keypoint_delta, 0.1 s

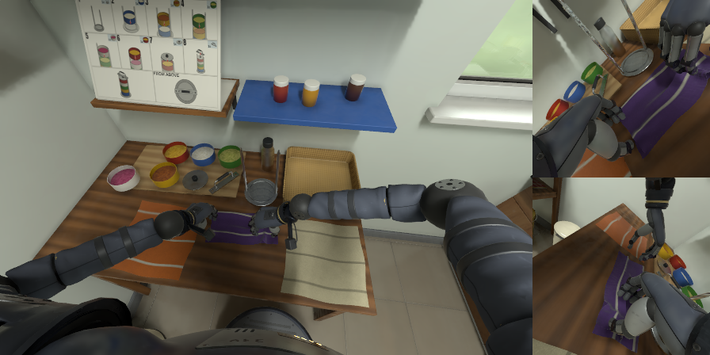R -5 699 296, 0 100 0, -98 0 18, 44, tips 15 18 125, 21 76 126, 4 76 126, -12 77 122, -28 79 109. L -205 694 328, -1 100 0, -32 0 -95, 42, tips 15 -18 124, 21 -75 125, 4 -76 126, -12 -76 122, -27 -78 110. Base. Head 8 52. Camera 751, 0 79 62, 100 0 0

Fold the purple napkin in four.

R485498506509500498493500501t500496500i500504500m500504500r500504500l501504500 L477490499499500496502500504t500500500i500500500m500500500r500500500l500500500 B500500500 E501500
